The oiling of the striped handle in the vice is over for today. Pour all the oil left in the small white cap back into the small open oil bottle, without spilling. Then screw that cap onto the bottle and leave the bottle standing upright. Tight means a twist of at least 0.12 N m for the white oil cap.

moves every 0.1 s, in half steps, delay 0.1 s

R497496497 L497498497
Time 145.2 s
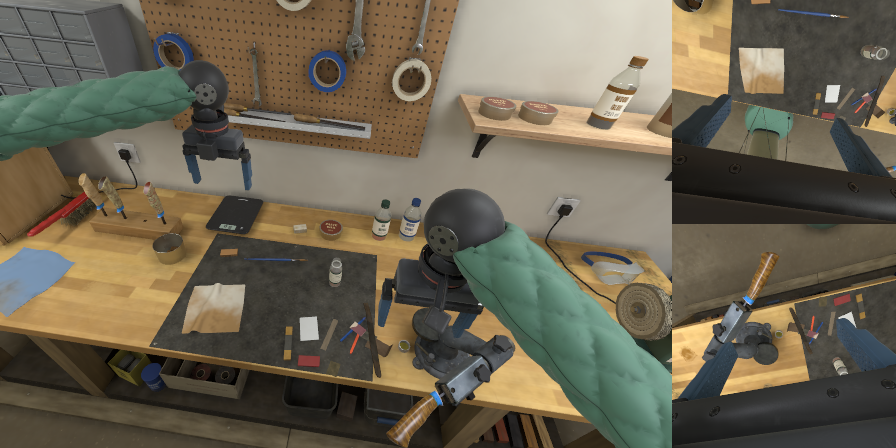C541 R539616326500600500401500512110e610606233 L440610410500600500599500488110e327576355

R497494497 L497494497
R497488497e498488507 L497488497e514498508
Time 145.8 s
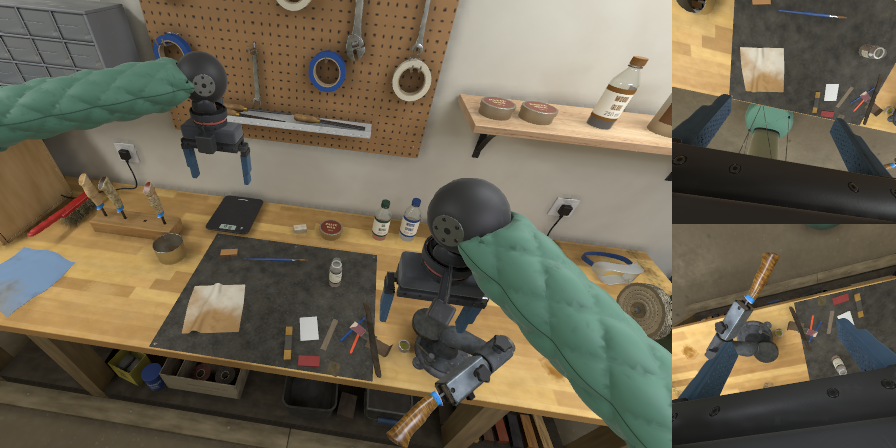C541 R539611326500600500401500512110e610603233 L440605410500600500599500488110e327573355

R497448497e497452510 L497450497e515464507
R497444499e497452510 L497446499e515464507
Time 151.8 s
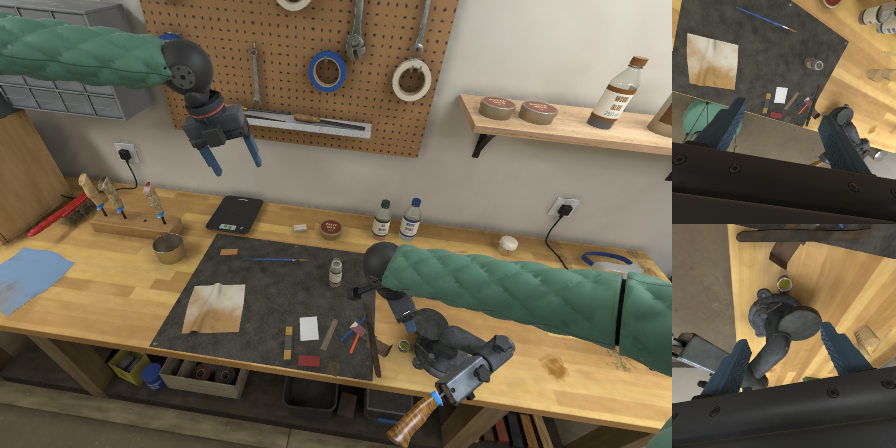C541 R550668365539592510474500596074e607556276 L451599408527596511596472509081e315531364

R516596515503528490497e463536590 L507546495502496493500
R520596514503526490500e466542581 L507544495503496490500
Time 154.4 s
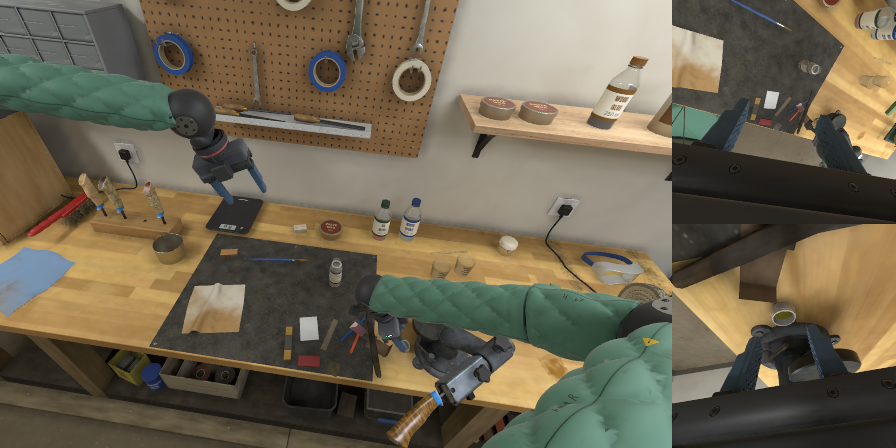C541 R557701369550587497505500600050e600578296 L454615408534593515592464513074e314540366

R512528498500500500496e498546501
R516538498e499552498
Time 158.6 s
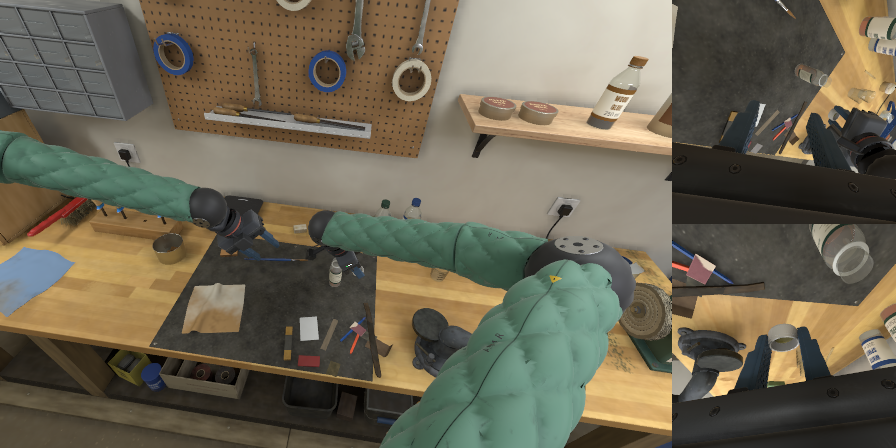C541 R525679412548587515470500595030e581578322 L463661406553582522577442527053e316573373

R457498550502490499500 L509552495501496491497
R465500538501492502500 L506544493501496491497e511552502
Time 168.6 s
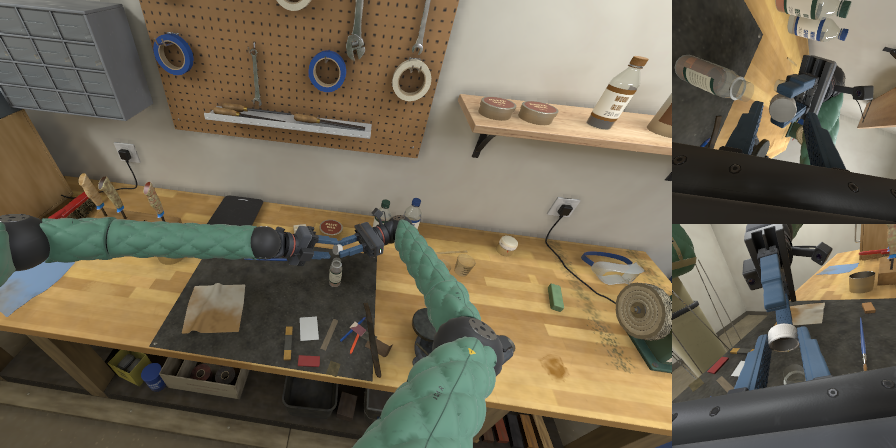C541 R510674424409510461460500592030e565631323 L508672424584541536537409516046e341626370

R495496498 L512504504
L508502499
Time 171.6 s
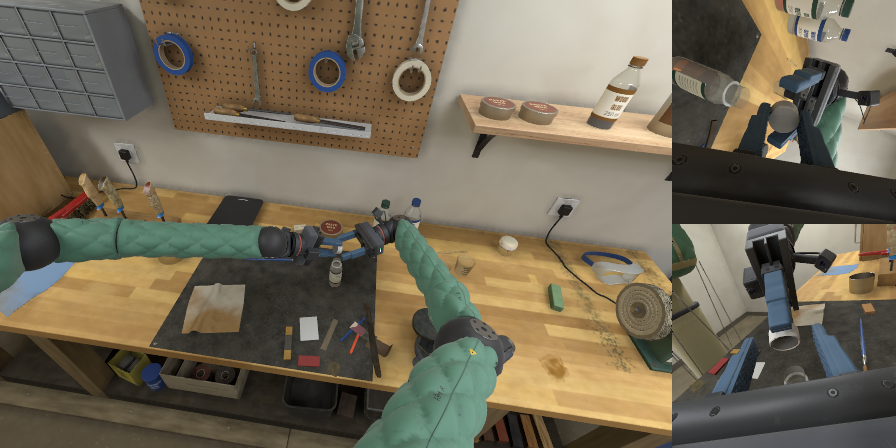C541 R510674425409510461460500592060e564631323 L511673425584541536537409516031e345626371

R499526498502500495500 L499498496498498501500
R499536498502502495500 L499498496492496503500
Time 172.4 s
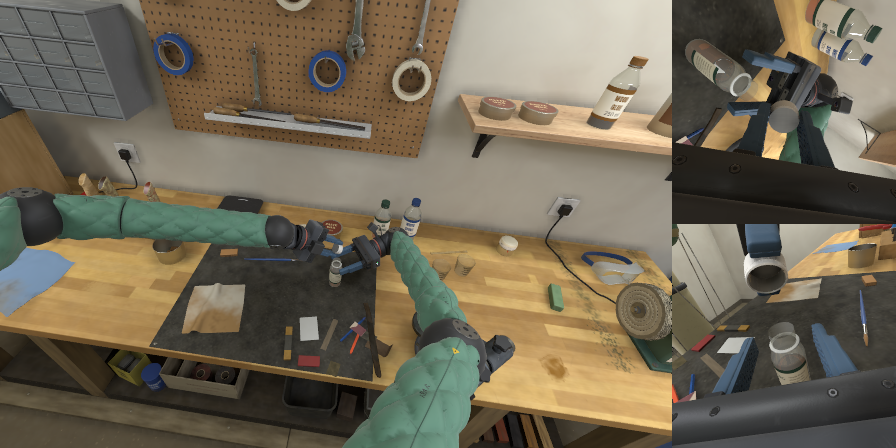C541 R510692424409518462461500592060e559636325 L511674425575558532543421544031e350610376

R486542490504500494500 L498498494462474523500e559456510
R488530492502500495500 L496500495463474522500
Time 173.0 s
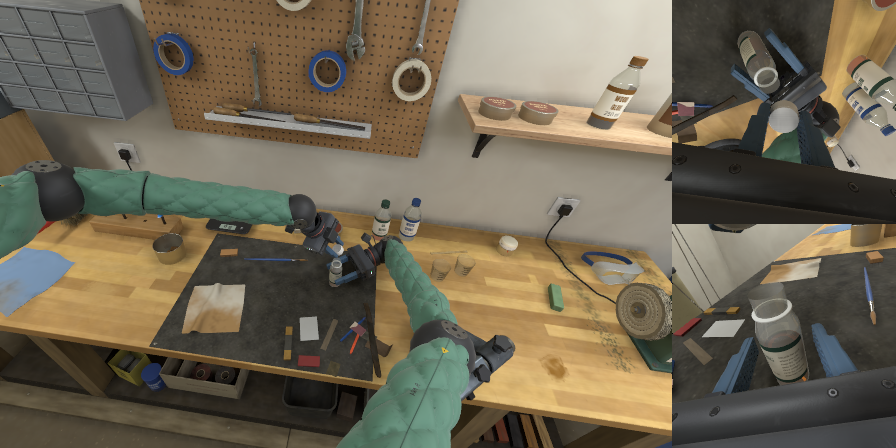C541 R507702423411523462461500592060e556639325 L511675425549585521537458583031e365597379

L496506495473466525500
R499496496500502500492 L497508497476466526500
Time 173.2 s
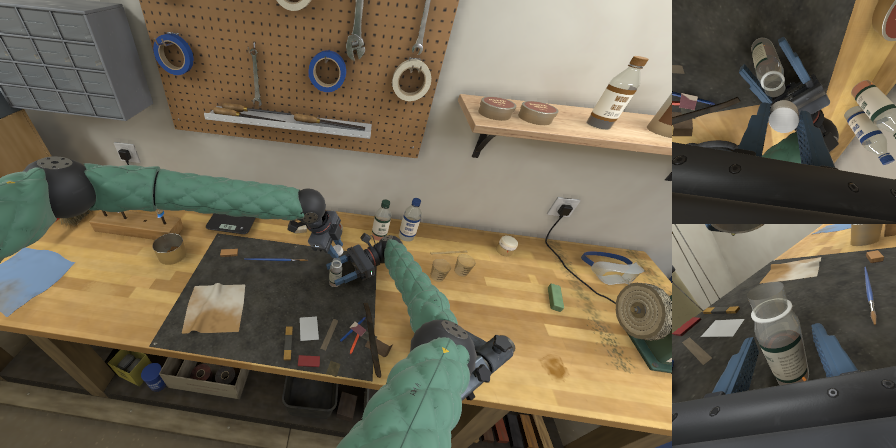C541 R507702423411524462461499592056e556639325 L511676425537591516529472591031e371596379

R497496497499500498492 L497510497478464527500e589502486
R497496497499500498492 L497510497482466526500e593506485
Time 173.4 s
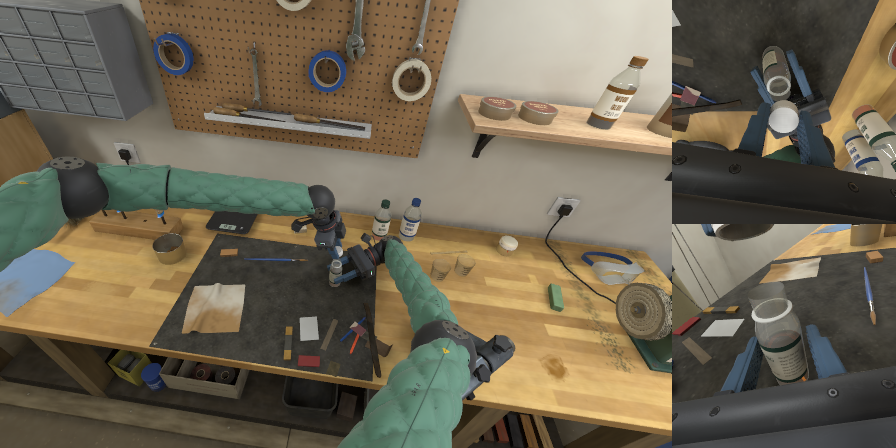C541 R507702423410524462461499592048e556639325 L511677425526596511519483597031e378595378

R497494497500500500492 L497512497484466527500e595512480
R499496496500500500492 L497512497488472524500e585518477
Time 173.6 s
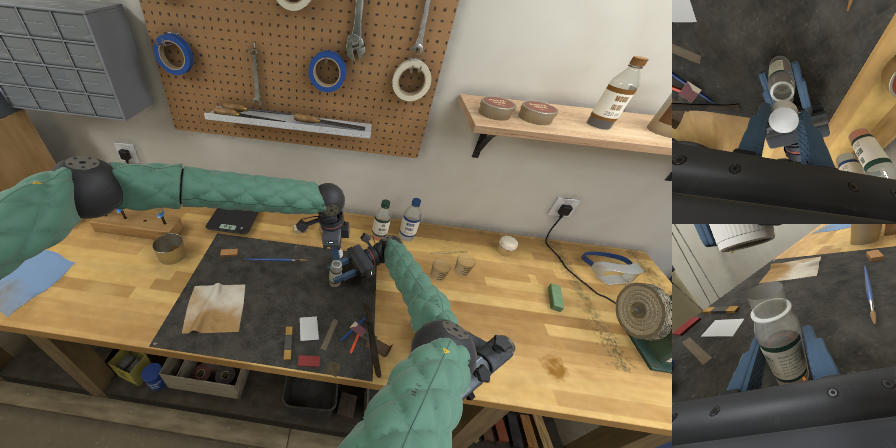C541 R507702423411524462461500592038e556639325 L511679425513599506504494600031e389594377

L497512497492478518500e571522478
R497496497502500499500 L495512498495486510500e558522483
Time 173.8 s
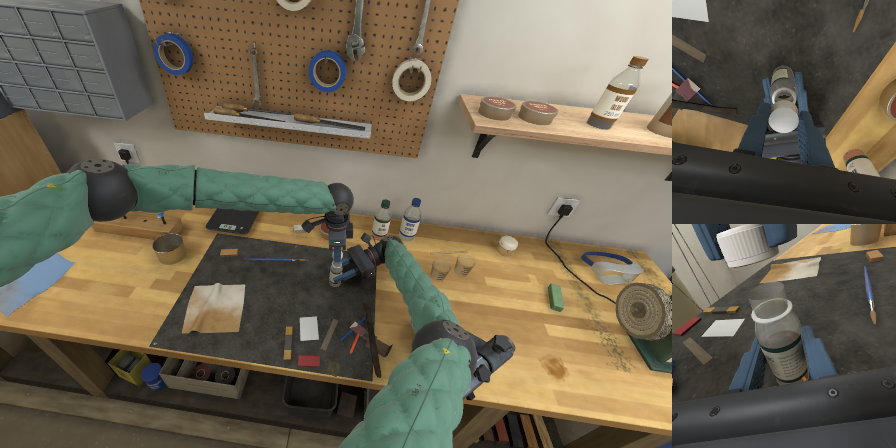C541 R507702423411524462461500592038e556639325 L511681425506600502496498600031e393594376

R497496497502500499492 L497510497
L496506500
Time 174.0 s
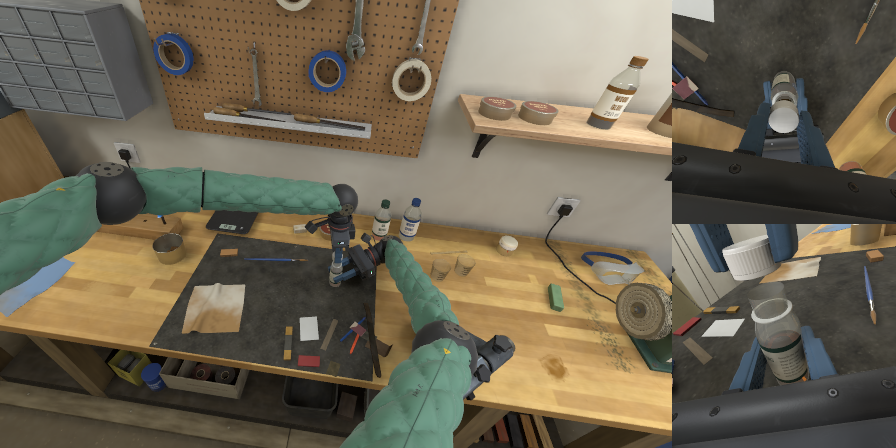C541 R507702423411524462461500592038e556639325 L511682425501600500490500600031e396595375

L497504499500500500500
hold
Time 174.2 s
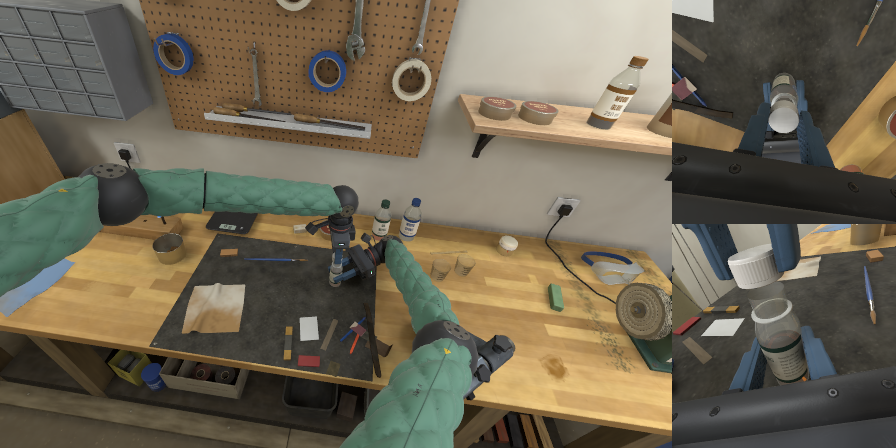C541 R507702423411524462461500592037e556639325 L511683425501600500490500600031e396595375

L499498496
hold
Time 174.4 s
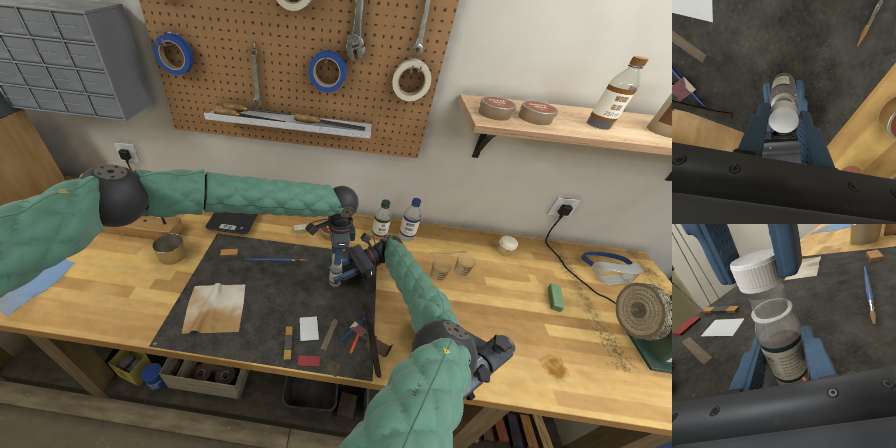C541 R507702423411524462461500592037e556639325 L511684425501600500490500600031e397596374

hold
L497498499
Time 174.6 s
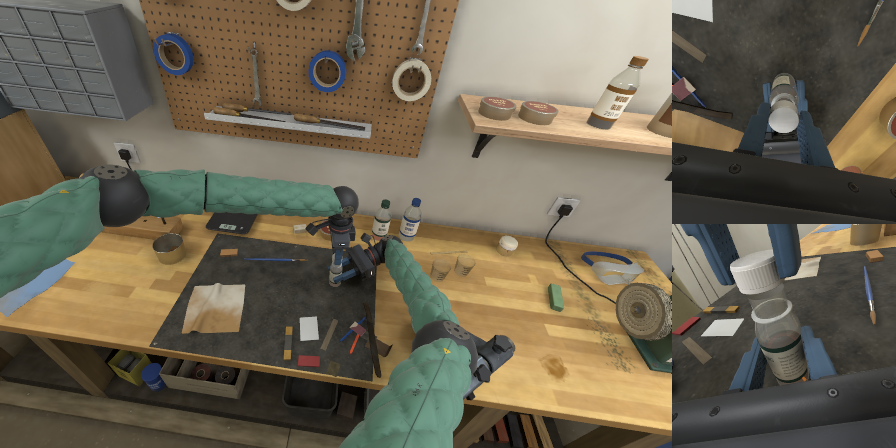C541 R507702423411524462461499592037e556639325 L511684425501600500490500600031e397596374

L497500499
L499504498
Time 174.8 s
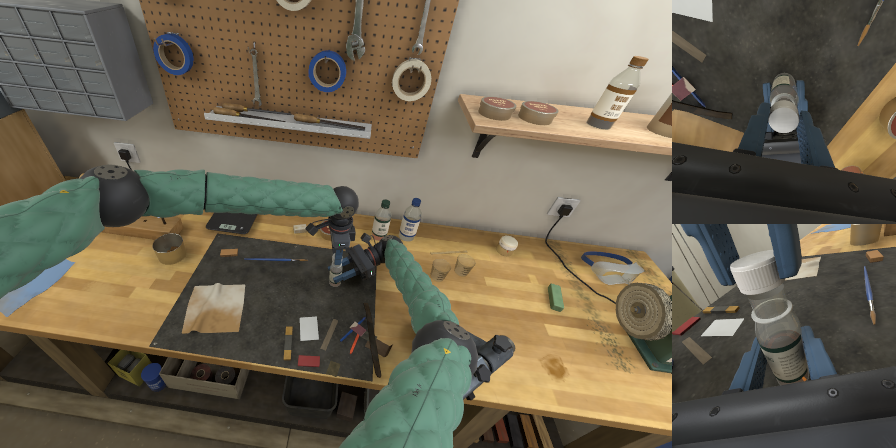C541 R507702423411524462461499592037e556639325 L511684425501600500490500600031e397596374

L499506496
L497502497
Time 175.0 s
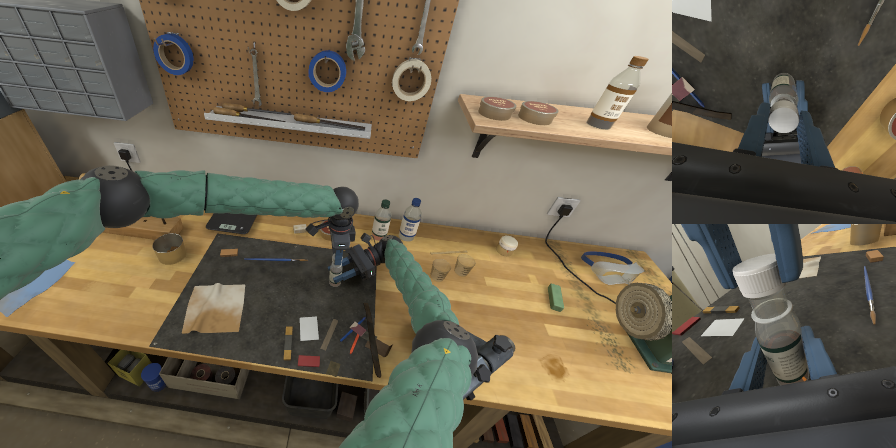C541 R507702423411524462461499592037e556639325 L511685425501600500490500600031e397596374

hold
hold
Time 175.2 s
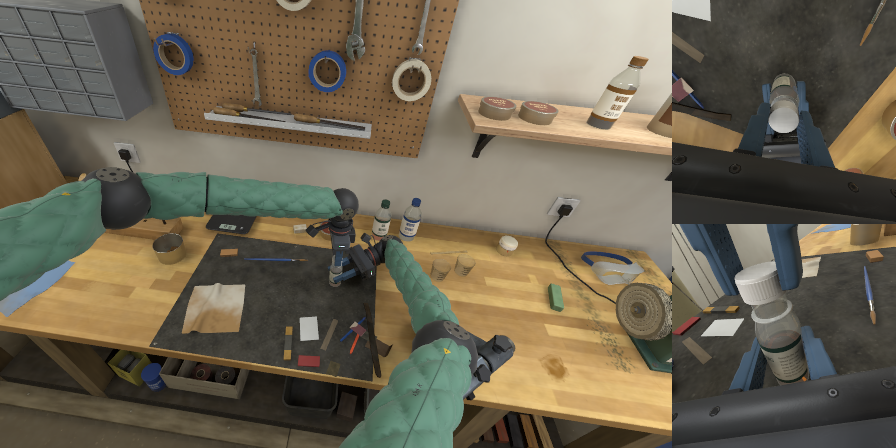C541 R507702423411524462461499592037e556639325 L511686425501600500490500600031e397597374

hold
hold
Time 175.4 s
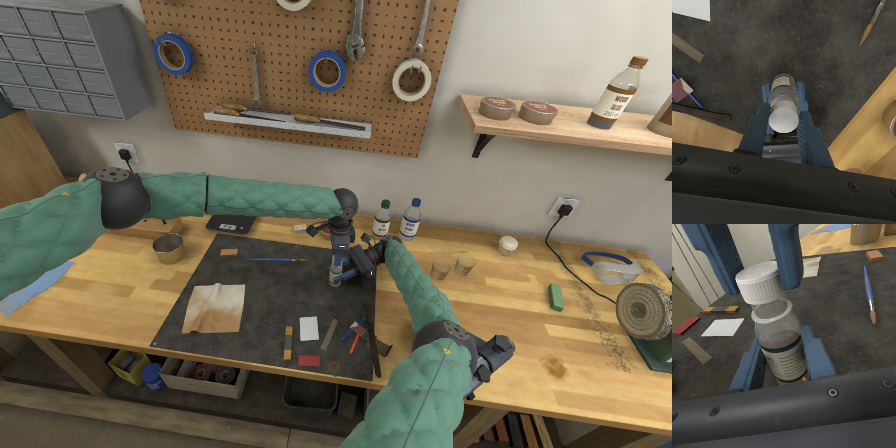C541 R507702423411524462461499592037e556639325 L511686425501600500490500600031e397597374

hold
hold
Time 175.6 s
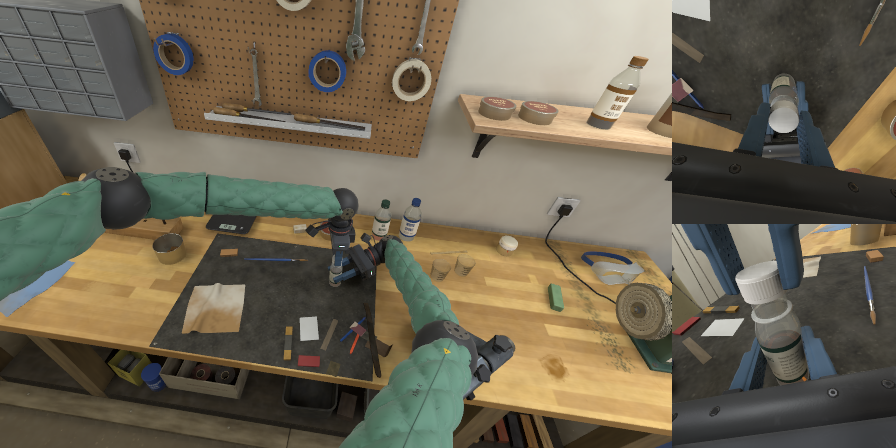C541 R507702423411524462461499592037e556639325 L511686425501600500490500600031e397597374

L497494497
hold
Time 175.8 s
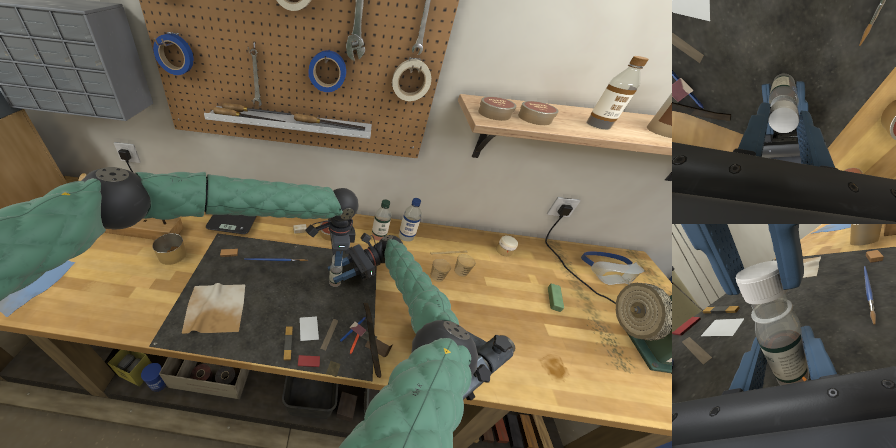C541 R507702423411524462461499592037e556639325 L511686425501600500490500600031e397597374

hold
hold
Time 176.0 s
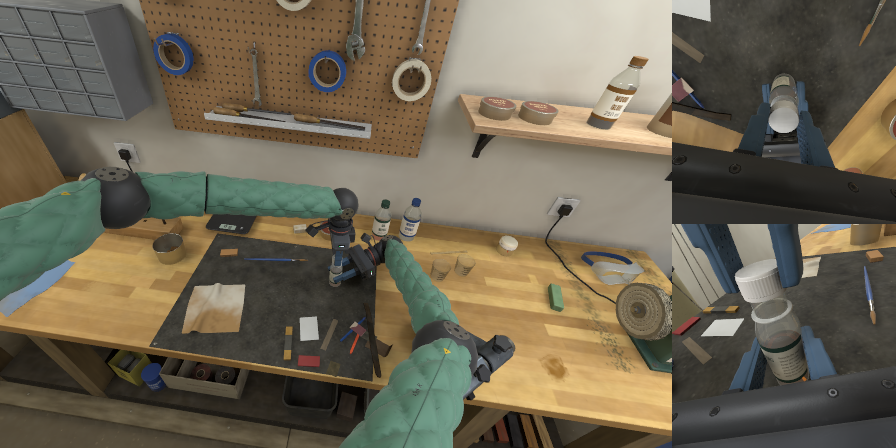C541 R507702423411524462461499592037e556639325 L511685425501600500490500600031e397597374

L497502499500500500506
L497508499
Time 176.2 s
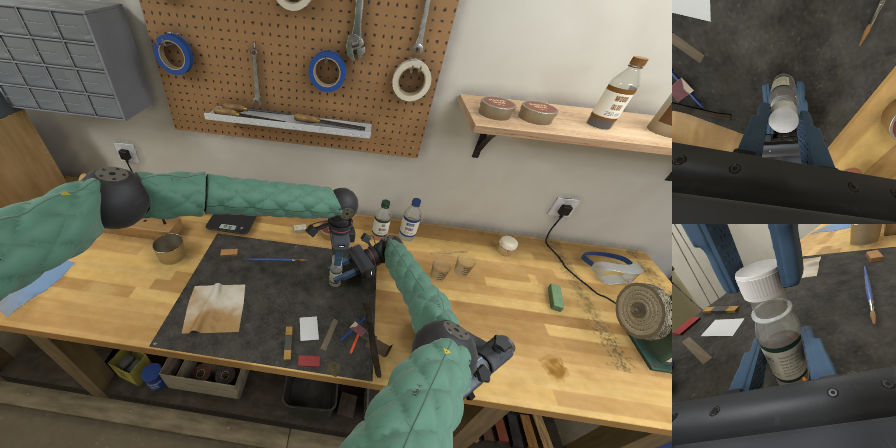C541 R507702423411524462461499592037e556639325 L511685425501600500490500600031e397597374

L497508497
L499502496500504500500
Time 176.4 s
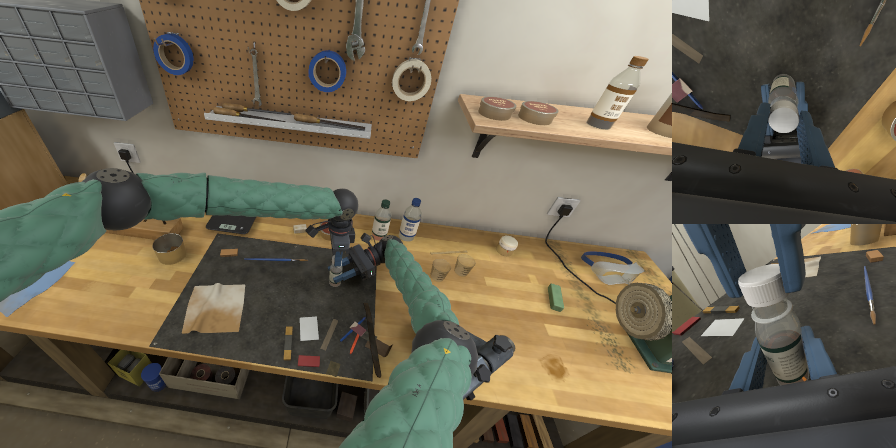C541 R507702423411524462461499592037e556639325 L511687425500600500490500600031e397598374

L497498497500524500500
L497496497500548500500
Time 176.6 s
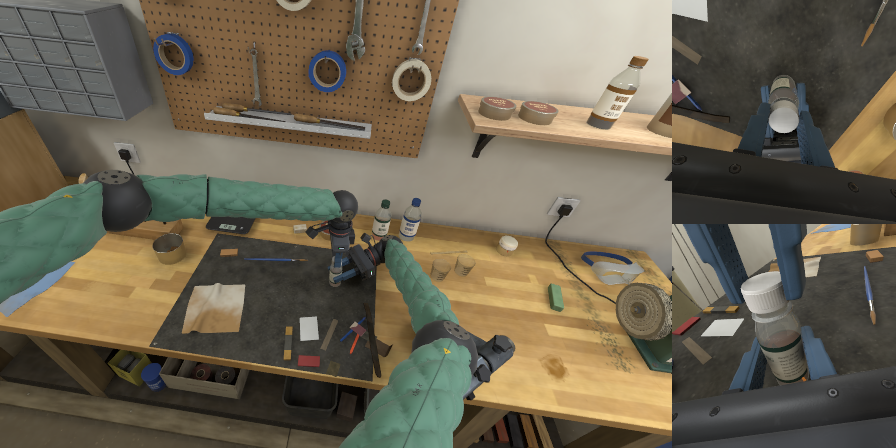C541 R507702423411524462461499592037e556639325 L511687425500600500491500600031e398598374

L497496497500574500500e530514489
L497496497500596500500
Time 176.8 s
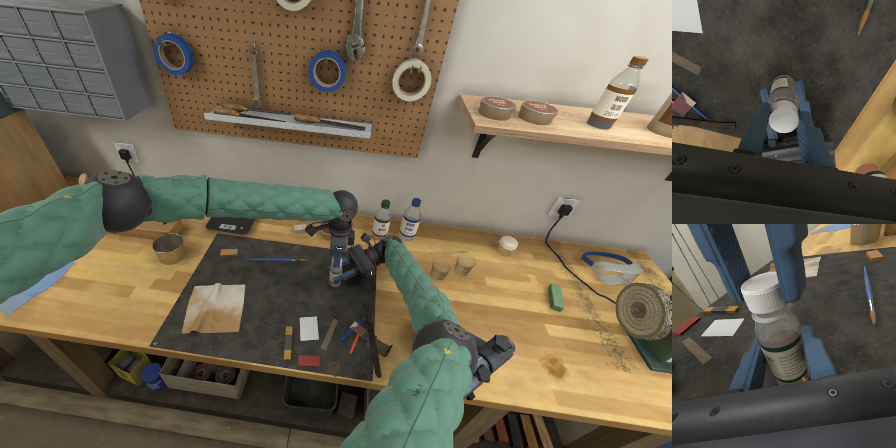C541 R507702423411524462461499592037e556639325 L511687425501600500509500600031e397599374

L497496497500608500500e530516489
L497498497500608500500
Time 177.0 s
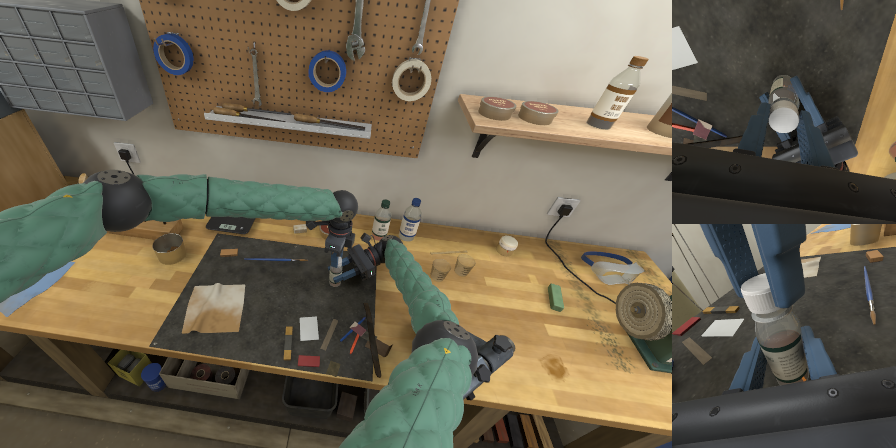C541 R507702423411524462461499592037e556639325 L511687425501600500544500590031e397598374

L499496496500608500500e527516488
L497496497500608500500
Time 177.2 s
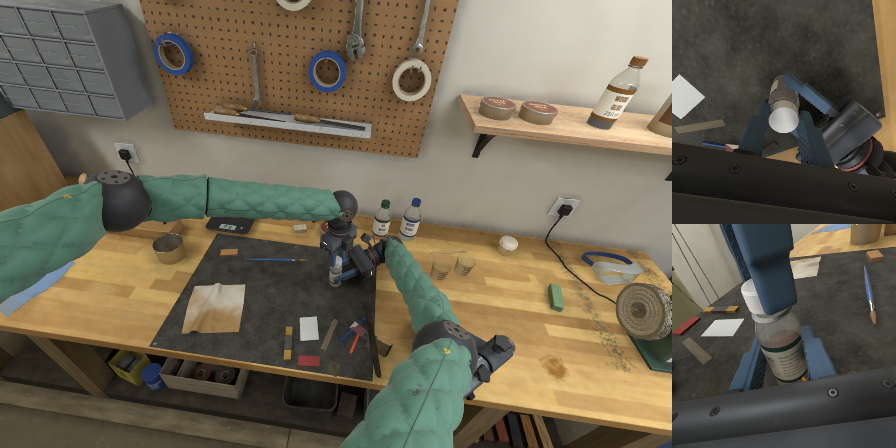C541 R507702423411524462461499592037e556639325 L511688425501600500583499556031e397598374

L497496497501608502500e532516488
L497496497501610502500
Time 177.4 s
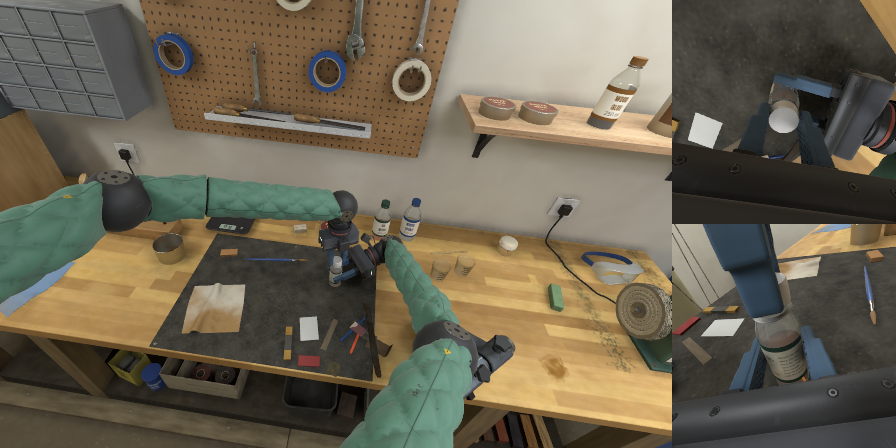C541 R507702423411524462461499592037e556639325 L511688425501600500596499528031e397598374

L497496497500610500500e530516489
L497498497500610500500
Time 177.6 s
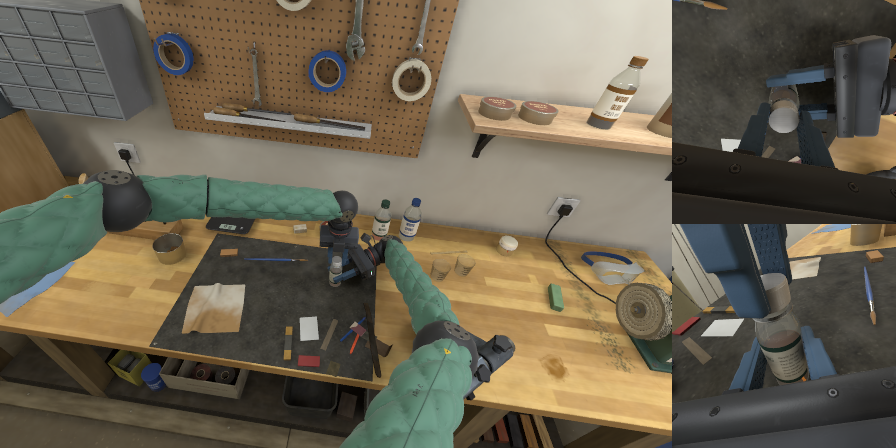C541 R507702423411524462461499592037e556639325 L511688425501600500599499487031e397598374

L497496497501608502500e529516487
L497498497501608502500
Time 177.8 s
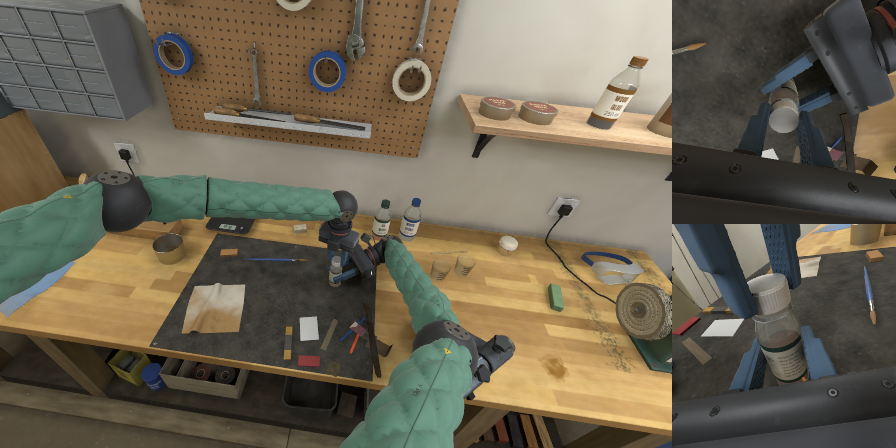C541 R507702423411524462461499592037e556639325 L511688425501600500579499439031e397598374

L497498497501608502500e529514487
L495496498500608500500
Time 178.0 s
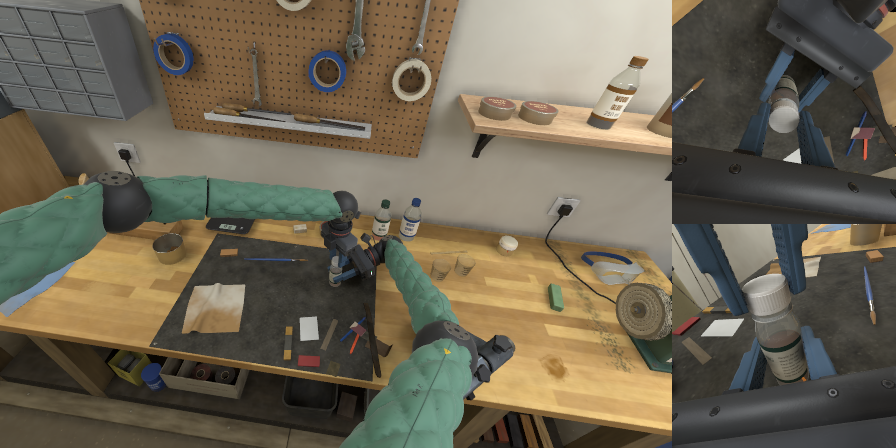C541 R507702423411524462461499592037e556639325 L511688425501600500556500417031e398599374

L495498498500608500500e533514490
L495498498501610502500
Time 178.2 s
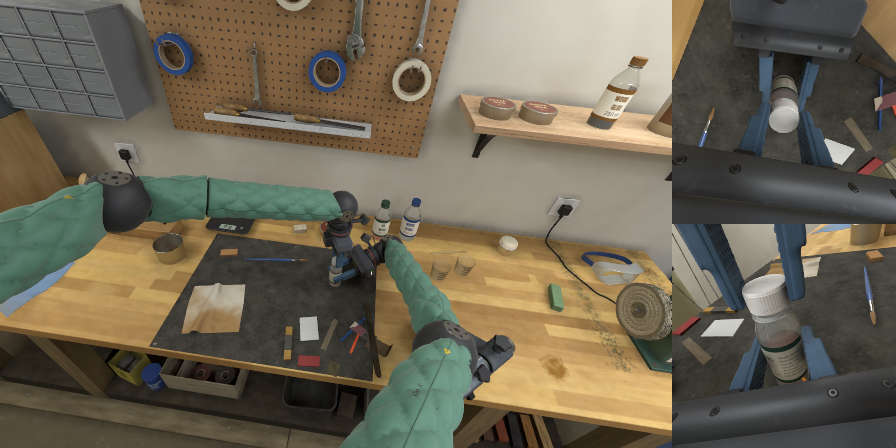C541 R507702423411524462461499592037e556639325 L511688425501600500519500402031e397599374

R499496496 L497498497503608501500
L497498497502606499500e531516491
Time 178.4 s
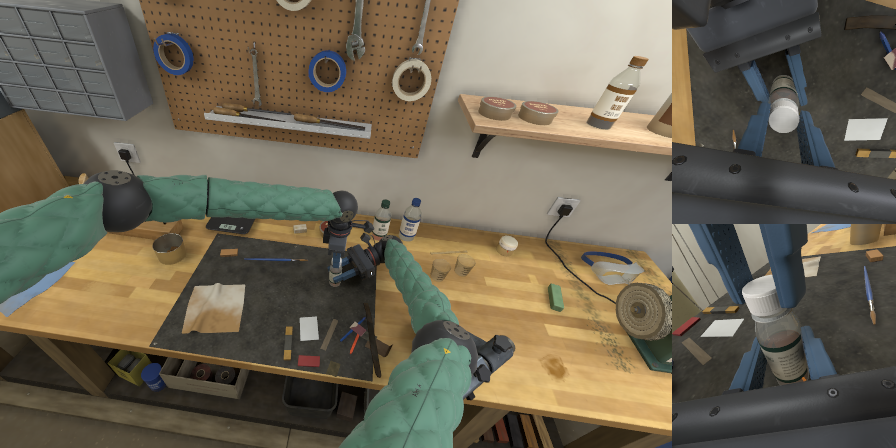C541 R507702423411524462461500592037e556639325 L511688425501600500477500403031e398598374

L495498498500602500500
L497498499501596502500
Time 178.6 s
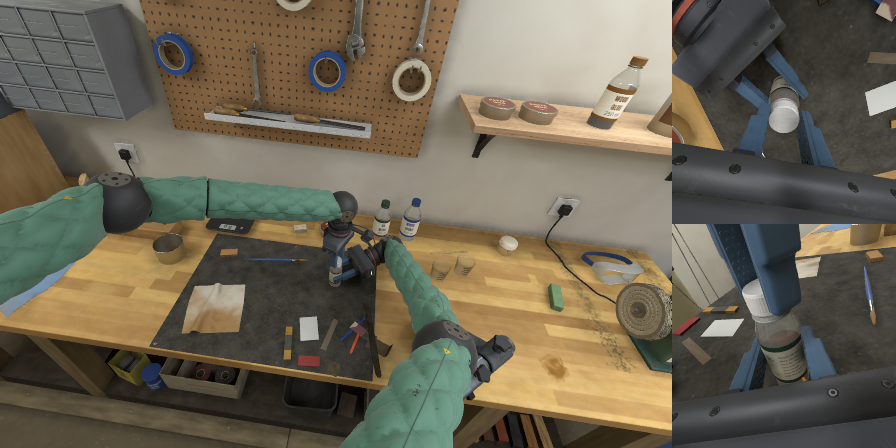C541 R507702423411524462461500592037e556639325 L511688425501600500441500420031e398598374

L497498499501582502500e531516486
L497496499502572499500
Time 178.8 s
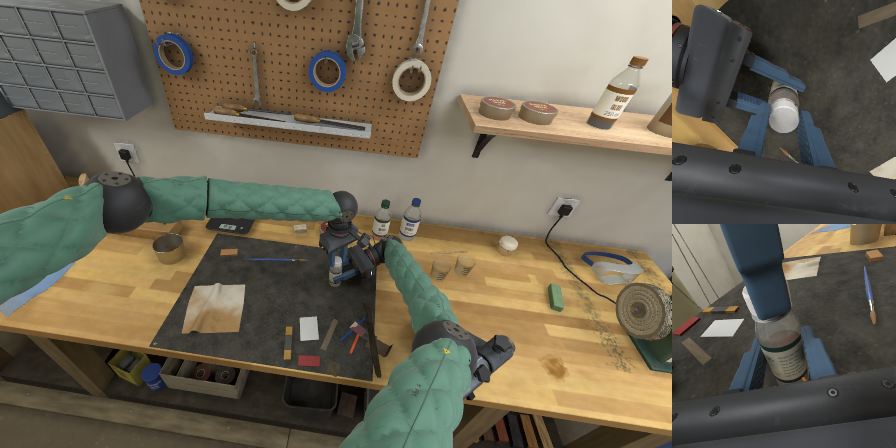C541 R507702423411524462461500592037e556639325 L511688425500600500416500446031e398599374

L495496498502562499500
L495496498500552500500
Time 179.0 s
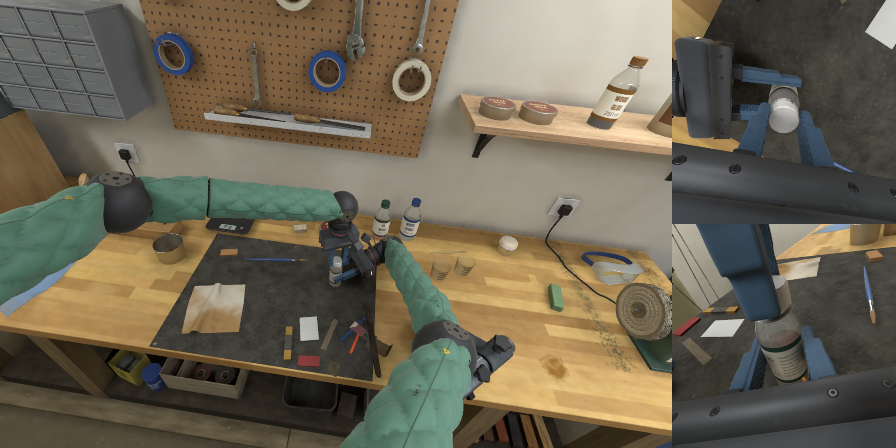C541 R507702423410524462461500592037e556639325 L511688425501600500404500472031e398599374

L497496499500544500500e532512488
L497496499500540500500
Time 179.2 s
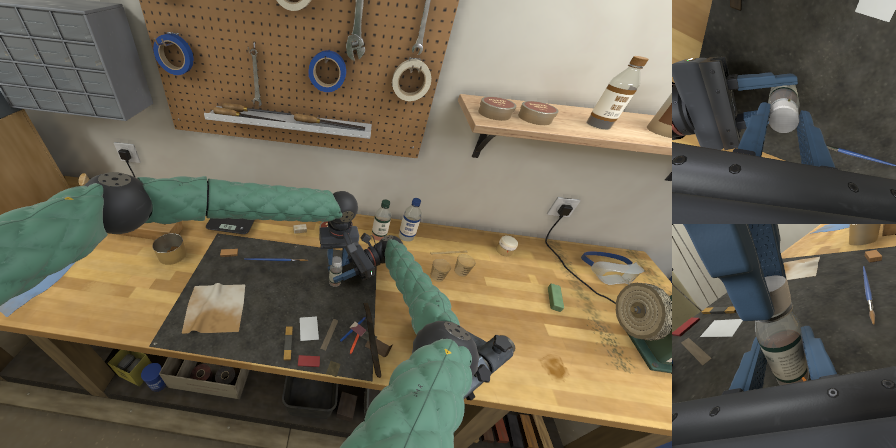C541 R507702423410524463462500592037e557639325 L511688425501600499400501495031e398599374

L497496497503536501500
L497498497502528499500
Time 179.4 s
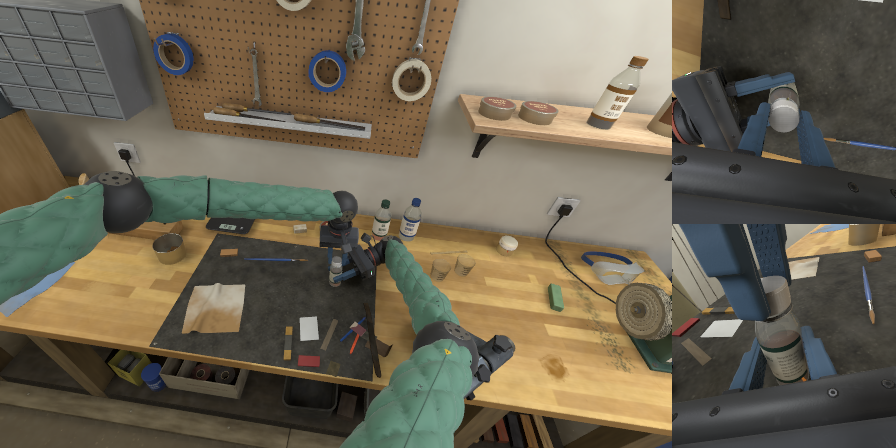C541 R507702424410524463462500592037e557639325 L511688425501600499400501506031e398599374

L497496497500518500500
hold
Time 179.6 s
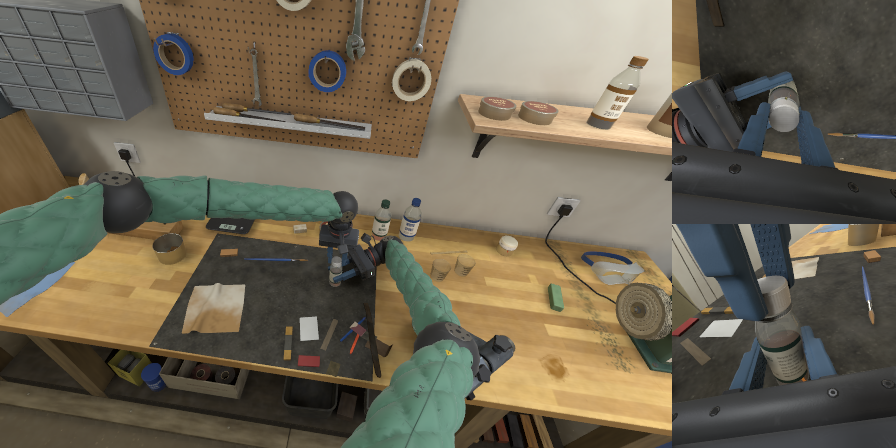C541 R507702423410524464462499593037e557639324 L511688425501600500401501516031e398599374

hold
R499496496500498500529 L497496497500502500525
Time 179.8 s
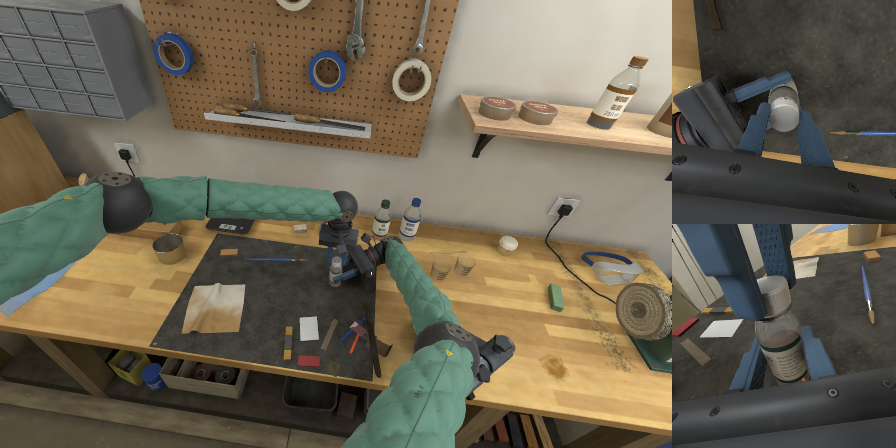C541 R507702423410524464462499593037e557639324 L511688425501600500402501518031e398599374

hold
hold
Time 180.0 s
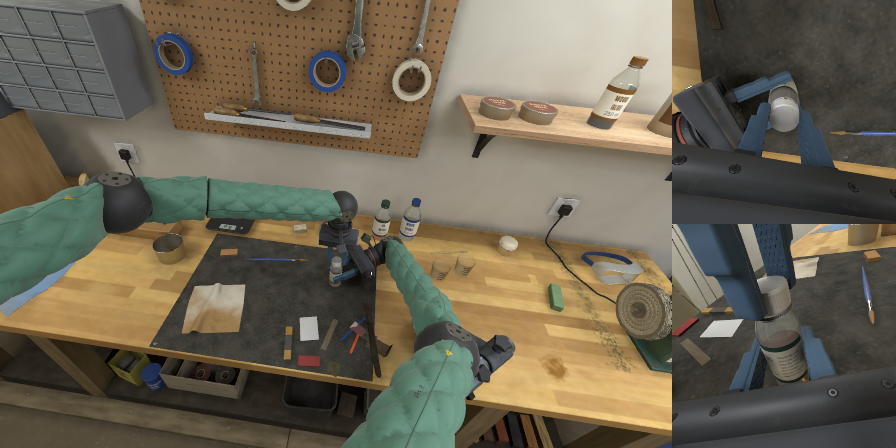C541 R507702423410524464462499593037e557639324 L511688425501600500402501518031e398599374

R496496495
R497496497500498500500
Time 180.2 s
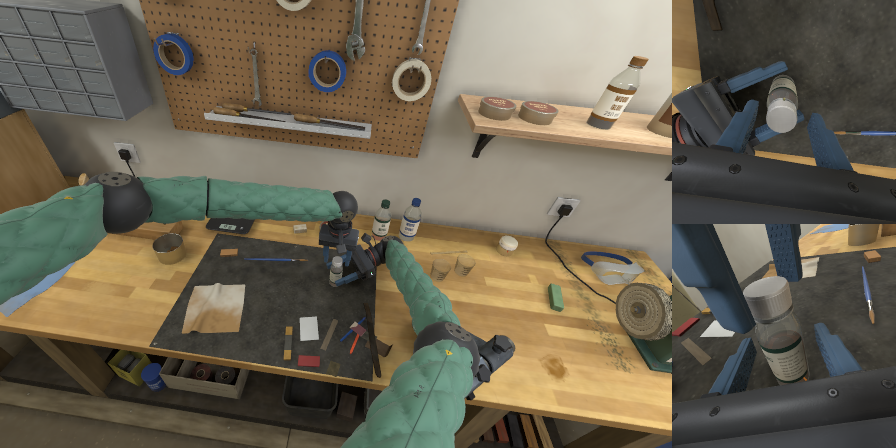C541 R507702423410524463462499592066e557639325 L511688425501600500402501519056e397599374

R504492499 L497488497
R511484502 L497474497
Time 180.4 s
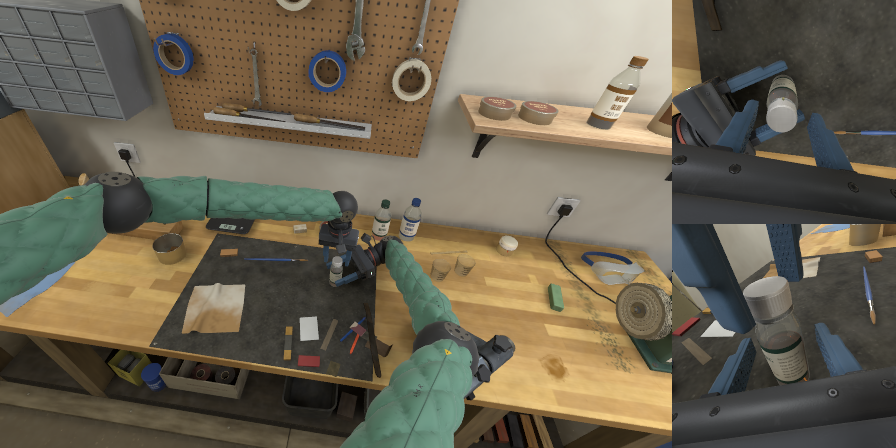C541 R507702423410524463461499592066e556639325 L511688425501600500402501519056e398599374

R523472504 L496454495
R529460504 L493436494e508476499
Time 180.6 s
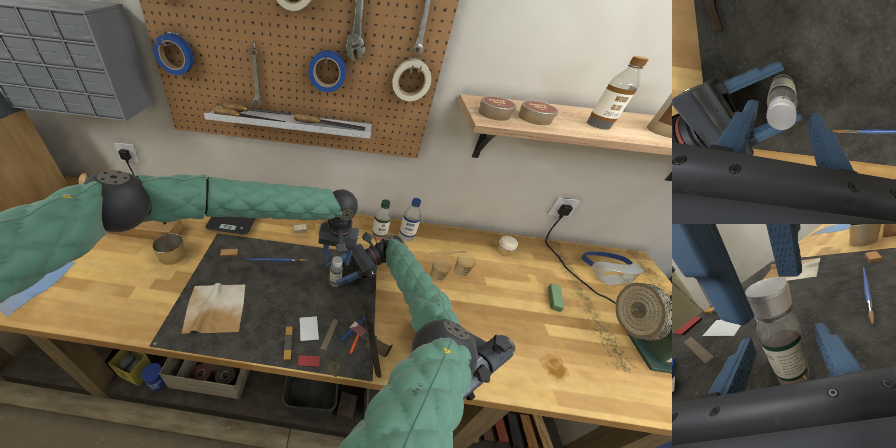C541 R509701424410524462461499592066e556638325 L511686425501600500402501519056e397598374

R535448496 L485422488e500466504
R532438488 L477416483e492466507
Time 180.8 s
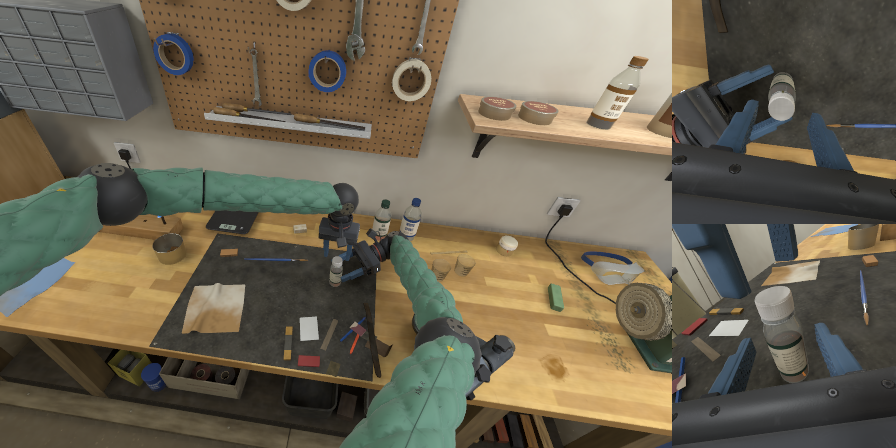C541 R513697425410524462461499592066e558636325 L510680425501600500402501519056e395593375

R527434481 L473420478
R520438478e515478499 L473430478
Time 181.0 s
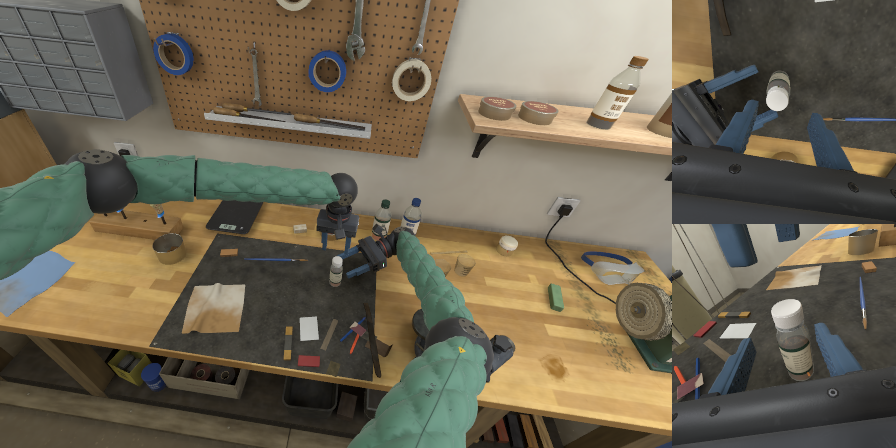C541 R516691424410524462461499592066e562633323 L508671423501600500402501519056e391588377

R512454481 L479452482
R506472487 L486470490
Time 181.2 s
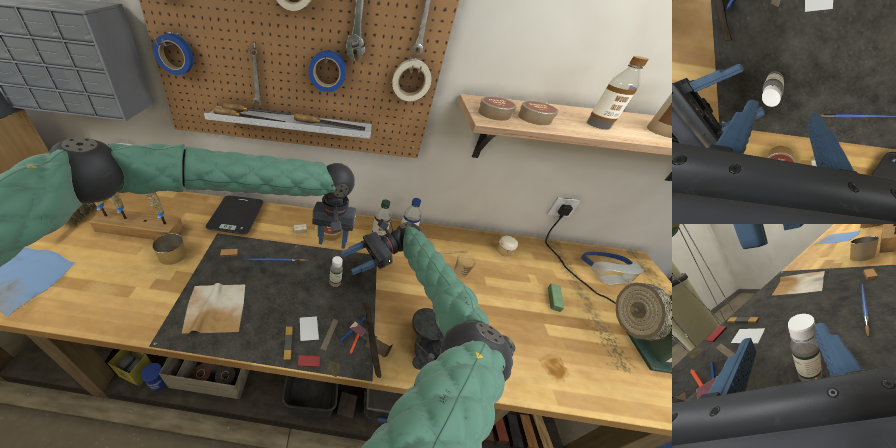C541 R519684422411524462461499592066e568630320 L506663421501600500402501519056e386583378

R502488493 L492486495
hold
